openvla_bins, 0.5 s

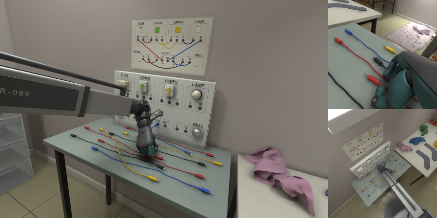R -36 207 673, 37 88 29, -12 36 -93, 9, tips 17 28 104, 18 67 105, 6 36 87, -9 31 79, -18 32 70. Base. Camera 1191, 8 -95 -29

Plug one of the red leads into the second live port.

134 135 128 131 145 159 20 128 128 129 128 128 129 128 128 128 128 128 129 127 128 129 128 128 128
